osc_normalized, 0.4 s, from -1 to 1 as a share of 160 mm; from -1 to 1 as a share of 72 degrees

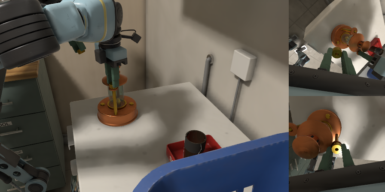R 489 4 174, 0 -1 -100, 56 -83 0, 23. L 369 139 240, 39 -15 -91, 70 -59 40, 24. Base. Camera 553 -682 537, 5 85 -52, 100 -6 -1

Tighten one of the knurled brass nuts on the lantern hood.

[0.004, 0.001, -0.001, 0.001, -0.001, -0.703, 0.77, 0.000, 0.000, 0.000, 0.000, 0.000, 0.000, 0.76, 0.000, 0.000, 0.000]
